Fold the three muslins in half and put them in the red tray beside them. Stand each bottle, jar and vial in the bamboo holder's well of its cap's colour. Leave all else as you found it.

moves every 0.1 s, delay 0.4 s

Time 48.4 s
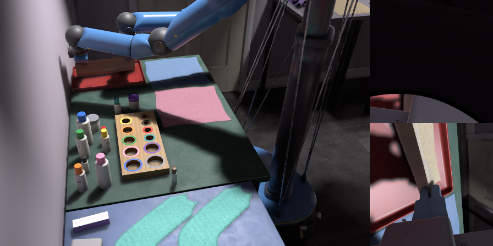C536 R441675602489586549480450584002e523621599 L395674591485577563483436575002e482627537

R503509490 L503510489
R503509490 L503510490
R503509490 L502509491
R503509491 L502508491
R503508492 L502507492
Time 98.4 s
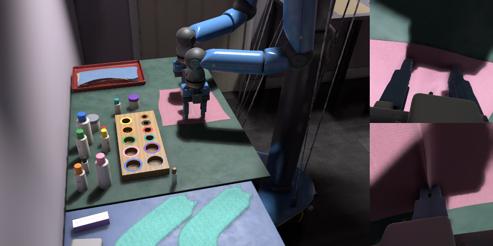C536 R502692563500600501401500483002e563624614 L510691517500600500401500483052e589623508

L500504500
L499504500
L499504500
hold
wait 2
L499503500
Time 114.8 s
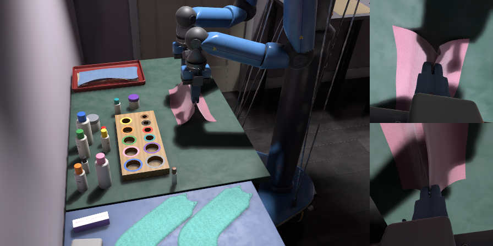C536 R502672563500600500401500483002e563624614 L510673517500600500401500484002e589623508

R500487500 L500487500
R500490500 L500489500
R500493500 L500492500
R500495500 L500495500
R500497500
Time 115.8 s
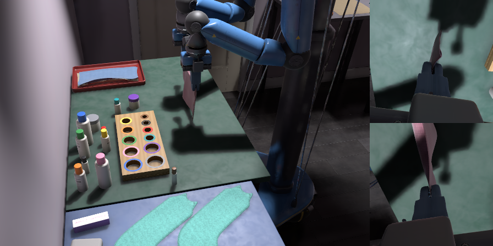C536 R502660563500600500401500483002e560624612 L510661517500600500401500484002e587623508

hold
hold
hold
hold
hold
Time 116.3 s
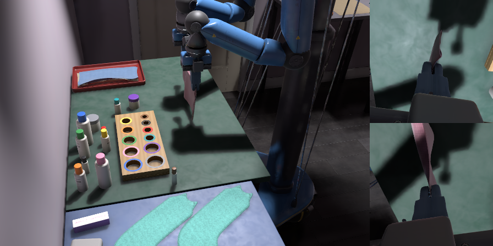C536 R502660563500600500401500483002e560624612 L510661517500600500401500484002e587623508

hold
hold
hold
hold
hold
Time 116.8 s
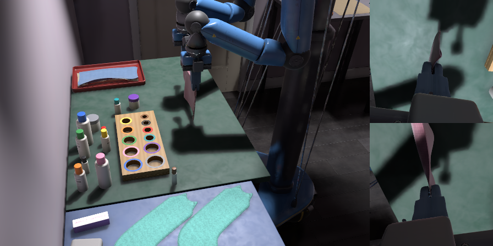C536 R502660563500600500401500483002e560624612 L510661517500600500401500484002e587623508

hold
B500500496
B500500485
B500500470
B500500456
B500500444
B500500435
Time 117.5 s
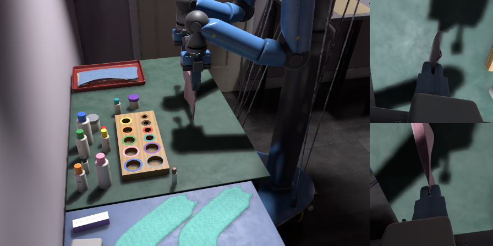C536 R502660563500600500401500483002e561624613 L510661517500600500401500484002e587623508

B500500431
B500500431
B500500433
B500500440
B500500451
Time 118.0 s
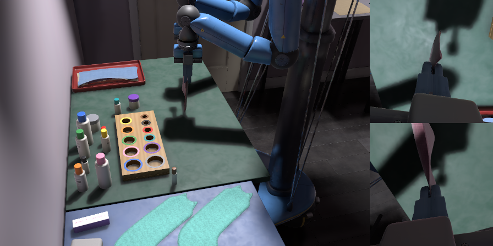C536 R503660579500600500400500501002e569624617 L503661532500600500400500501002e577623509

B500500464
B500500479
R500500499500501500500
hold
hold
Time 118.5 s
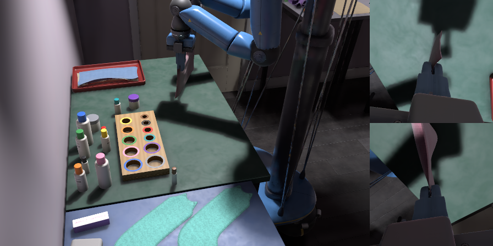C536 R509660599500600500403500524002e582624620 L498661553500600500403500525002e564623514

hold
hold
hold
hold
hold
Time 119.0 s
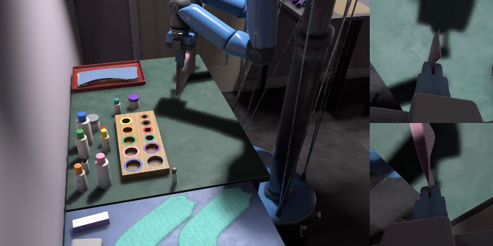C536 R510660601500600500404500529002e584624620 L497661556500600500404500529002e562623515

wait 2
R500500501500501500500 L498499502500501500500
R500501502500502500500 L496498504500502500500
R500501504500504500500 L493498506500504501500
R499500505500506501500 L491499507500506501500
R498499506500507501500 L488499509500507501500
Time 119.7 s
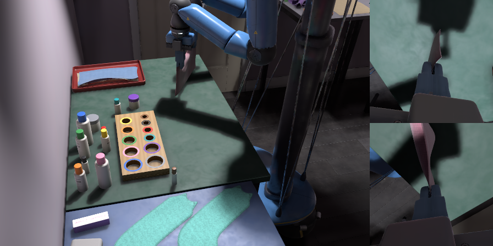C536 R510660601500600500404500529002e584624620 L497661556500600500404500529002e562623515

R498499507500508501500 L485499512500508501500
R497498507501510501500 L481498514501510502500
R495497508501512501500 L478497516501512502500
R492496508501513502500 L474496518502513503500
R490496508501513502500 L472495519502513504500
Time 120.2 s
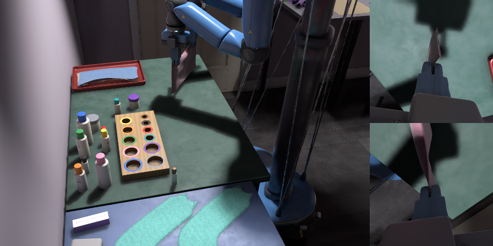C536 R510660604499600500407499538002e585624621 L492660560499600500407499538002e558624518

R488495508502513502500 L471495519502513504500
R487494507502513502500 L470494520503513503500
R485494506502513503500 L469493519504513504500
R482493506503513503500 L467493519504512505500
R480491505503512503500 L466492518504512505500
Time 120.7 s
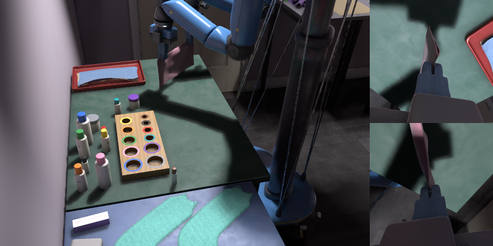C536 R506658608496600502418496558002e583624621 L479658570494600504419493558002e546624525

R477490504504512504500 L464490518505512505500
R475489503505512504500 L462489518506512505500
R473488503505511503500 L461488517507511505500
R471487502505510504500 L460486516508510505500
R470486501506510504500 L460485516508510506500
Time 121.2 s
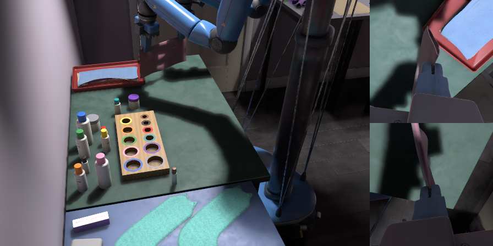C536 R496654612492599509435488575002e576623619 L461654581489599513436483575002e533622533

R469485501506510503500 L461485515508510505500
R469484501506509503500 L462484513508509505500
R469484501506508503500 L463484512508508505500
R469484500506508503500 L464484511508507504500
R469483500506507503500 L464482510508507503500
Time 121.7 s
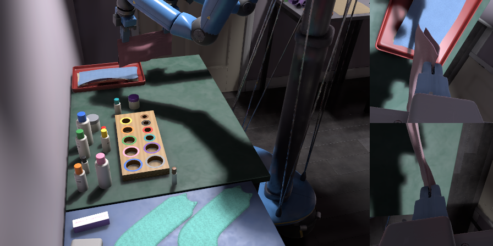C536 R480647613489597521453476585002e562619616 L439647590484594529454467583002e518617539

R469482499506506503500 L464481508507507503500
R469481499506506503500 L465480508507506503500
R469480499506505502500 L466480507507505503500
R471480499505505502500 L468480506507504503500
R473481499505504502500 L471481505507504503500
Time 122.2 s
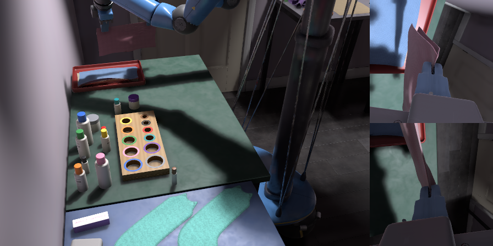C536 R463639613488593533467465588002e545611611 L419638597484588545469452582002e502608542

R477483499504503502500 L475483504506503502500
R480485499504502501500 L479484502505502502500
R484488499503502501500 L483487502504502502500
R487490499502501501500 L486490501503501501500
R491493499502501500500 L490492501502501501500
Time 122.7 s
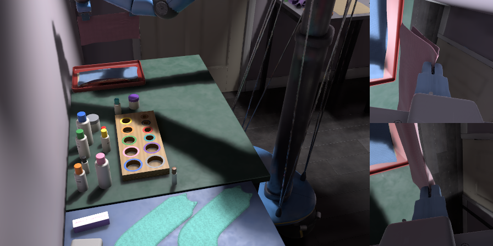C536 R446628613488589544477455586002e529598606 L401628600485581557479441578002e487596543

R494495499 L493494500
R497497500 L496497500501500500500
R499499500500500501500
R501500500
hold
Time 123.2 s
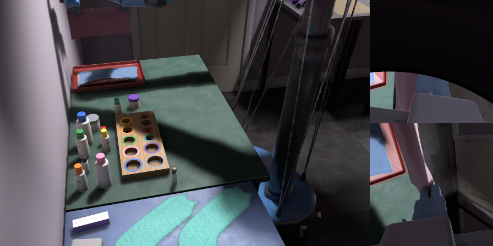C536 R439623612489587548480450584002e521588604 L393623601485577562482436575002e479587543

hold
hold
L500499500
hold
hold
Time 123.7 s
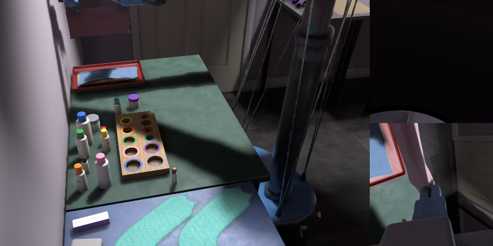C536 R438622612488587548480450584002e521588604 L393622601485576563482436574002e478585543

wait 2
R501503500e500503500 L500503500e500504500
R500509500e500509500 L500510500e500510500
R500516500e500516500 L500516500e500517500
R500521500e500520500 L500521500e501521500
R500526500e501522500 L500526500e501522500
R501524500e501521500 L500524500e500521500
R501520500e500520500 L500520500e500520500
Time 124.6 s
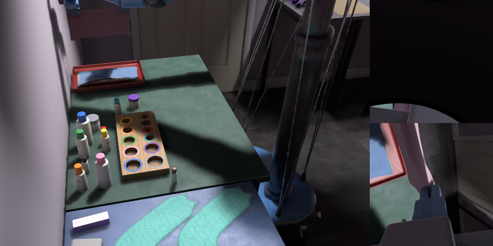C536 R438625612488587548480450584002e521589604 L393625601485577563482436574002e478587543

R501518500e500520500 L500518500e500520500
R501519500e500520500 L500519500e500521500
R501519500e500520500 L500519500e500521500
R500520500e500520500 L500520500e500521500
R500520500e500520500 L500520499e500521500
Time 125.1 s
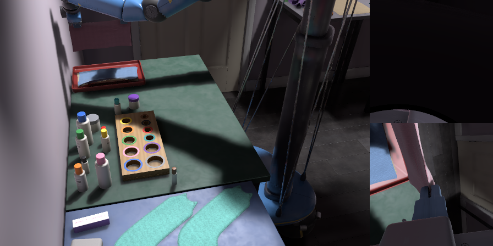C536 R438638612488587548480450584002e521601604 L393638601485577563482436574002e478598543

R501520500e500520500 L500520499e500521500
R501519500e500520500 L500519500e500520500
R501517500e499519500 L500517500e500520500
R500512501e499518500 L500511500e500519500
L500505500
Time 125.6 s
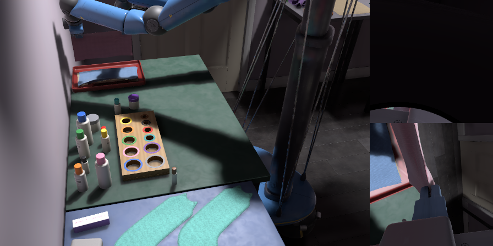C536 R438650612488587548480450584002e521612604 L392649601485577563482436574002e478610543

R501500500
hold
hold
hold
hold
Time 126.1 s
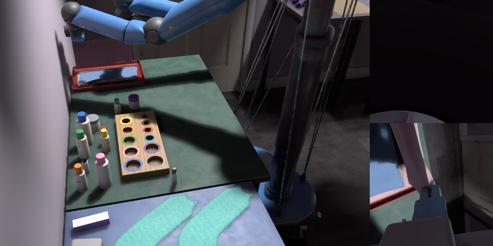C536 R438656612488587548480450584002e521621604 L392656601485576563482436574002e478619543

hold
hold
hold
hold
hold
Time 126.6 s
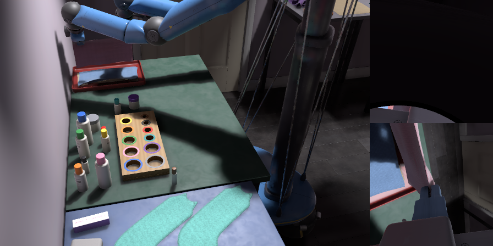C536 R438656612488587548480450584002e521621604 L393656601485577563482436574002e478619543

hold
hold
hold
R501501500 L500500500
R501502500501500499500 L500502500500500501500
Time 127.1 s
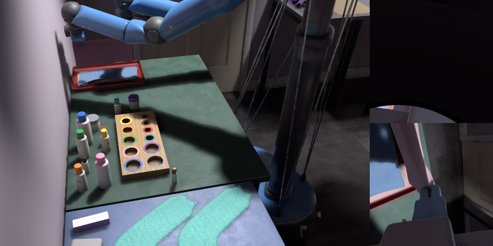C536 R438656612488587548480450584002e521621604 L393656601485577563482436574002e478619543

R501504500 L500504500
R500505500500500500500 L500505499
R501506500 L501506499
R501507499 L501507499
R501508498 L501508498
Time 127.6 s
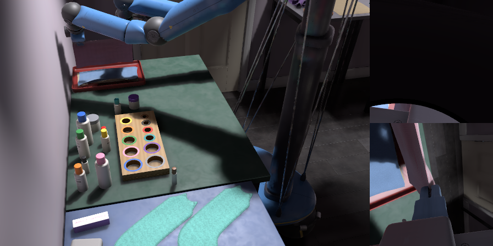C536 R438657612489586549480450584002e521621603 L393657601485577563482436574002e478619543

R502508496 L501508496
R503508493 L501508493
R503508491 L502508491
R503509490 L503508489
R503509489 L503509489
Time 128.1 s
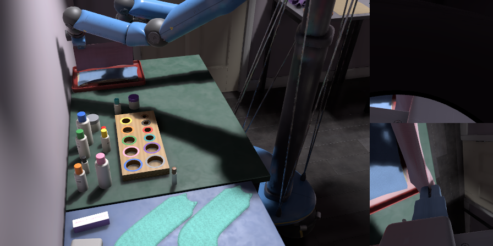C536 R438661612489587549480450584002e521622603 L393661601485576563482436574002e479620542

R503509489 L502509489
R503509490 L502508490
R503509491 L503509491
R503509491 L503509491
R503509491 L502509490
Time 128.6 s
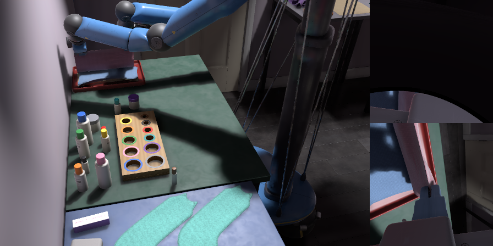C536 R440666606489587549480450584002e522622601 L394666595485576563482435574002e481623540

R503509490 L502509490
R503509490 L502509490
R503509491 L502508490
R503508491 L502508490
R503508490 L502509490
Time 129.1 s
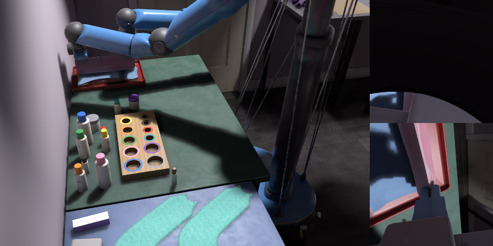C536 R441671601488587549480450584002e523622599 L395671590485576563482436574002e482626537

R503509490 L502509490
R503509491 L502509491
R503509491 L502509491
R503508490 L502509490
R503508490 L502508490
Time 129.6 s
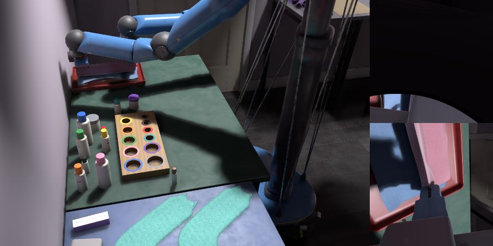C536 R442676596489587549480450584002e524621596 L397676584485576563482436574002e484629534

R503509491 L502508490
R503508492 L502508491
R503507493 L502508493
R502506494 L502506494
R502506495 L501505494
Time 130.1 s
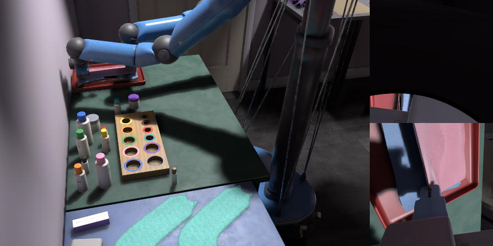C536 R444681590488587549480450584002e523620593 L398681579485576563482436574002e486631532

R502504495 L501504495
R502503496 L501504496
R501502498 L500502497
R501502499 L500501499
L500500500
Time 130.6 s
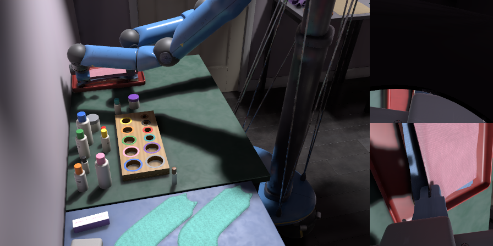C536 R444685587488587549480450584002e522617591 L399685575485576563482436574002e487632530

hold
hold
R500499500500500500512 L500499500500500500512
hold
hold
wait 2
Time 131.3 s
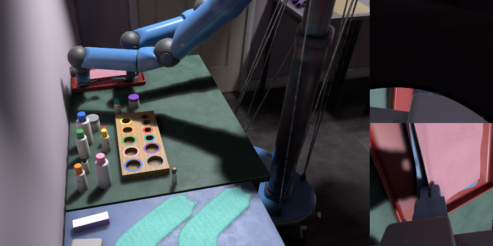C536 R445686585488587549480450584002e522616590 L399686574485576563482436574002e487633529

R501498498 L501499498
R502497496 L502498495
R502497493 L502497493
R502496491 L502496492
R502494491 L502494491
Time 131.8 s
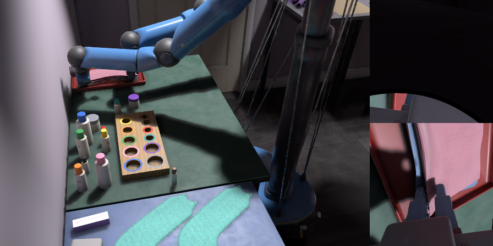C536 R445686585488587549480450584014e522616590 L399686574485576563482436574014e487632529

R502494491500500500506 L503493491500500500506
R502491492 L503491492
R503488493500500500516 L502488493500500500516
R502486494 L502486494
R502486495 L502486495
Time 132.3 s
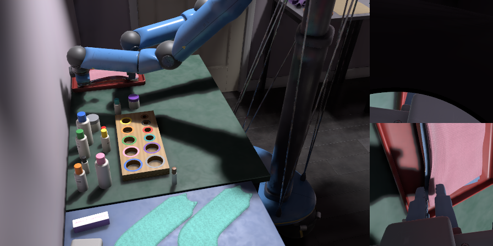C536 R446684581488587549480450584014e522615588 L400684570485576563482436574014e488634527

R501490497 L501491497
L500496500
hold
hold
L500500500
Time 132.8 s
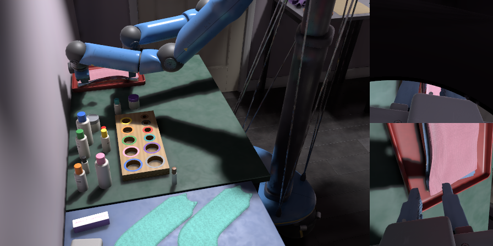C536 R447677578488587548480450584030e524616586 L401677567485576563482436574030e490635526

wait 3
R504499503498500500500 L502499502498500500496
R509498507496500501500 L503498503496500499488
R515497512494500502500 L505498505493500498500
R519496515492500503500 L507497507491500498478
R524496519490500504500 L508497509490500498500
